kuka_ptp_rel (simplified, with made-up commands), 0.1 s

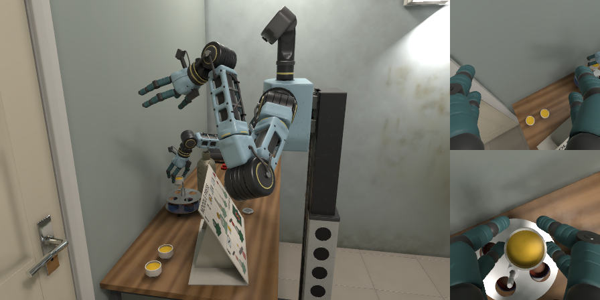R joints 25 18 -35 89 8 -86 145, 555 -187 149, 39 -17 -90, -38 -92 0, 29, tips 19 -25 130, 19 21 129, -19 32 131, -19 -31 131. L joints 14 57 43 142 86 -96 98, 395 302 583, 81 -31 -50, -44 -89 -16, 112, tips 19 66 131, 19 -66 131, -19 -66 131, -19 66 131. Torso joints 820. Base. Camera 61 1133 684, 18 -94 -28, -98 -18 -1

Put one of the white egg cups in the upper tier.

R: PTP_REL {A1 -0.04, A2 -0.33, A3 -0.22, A4 -1.56, A5 -0.29, A6 1.41, A7 0.03}
R: GRIP(29.3)
